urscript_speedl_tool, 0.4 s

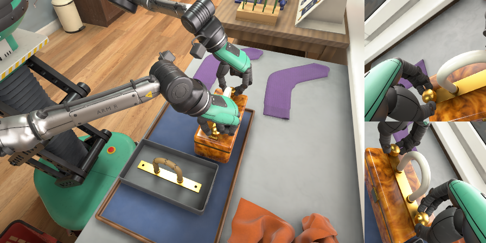R 68 424 318, 0 100 1, 95 0 31, 18, tips 15 30 124, 23 62 124, 6 63 125, -10 40 62, -21 40 57. L 128 425 462, 0 100 1, -97 0 22, 17, tips 16 -31 123, 24 -64 125, 6 -63 124, -10 -40 63, -21 -39 57. Camera 1270, -2 78 63, 100 3 0

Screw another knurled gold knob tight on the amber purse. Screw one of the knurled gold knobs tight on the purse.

speedl(in_tool([0.000, 0.001, 0.002, 0.00, 0.00, 1.85]), a=5) # right
rq_move(250) # right
set_thumb([0.002, 0.013, -0.006]) # right
set_index([-0.001, -0.007, -0.002]) # right
set_middle([-0.002, -0.006, -0.004]) # right
set_ring([0.000, 0.001, -0.007]) # right
set_little([-0.001, 0.001, -0.007]) # right
speedl(in_tool([0.002, 0.000, -0.001, 0.00, -0.01, 1.83]), a=5) # left
rq_move(250) # left
set_thumb([0.000, -0.015, -0.006]) # left
set_index([-0.002, 0.011, -0.003]) # left
set_middle([-0.002, 0.008, -0.005]) # left
set_ring([0.000, -0.001, -0.007]) # left
set_little([-0.001, -0.001, -0.007]) # left
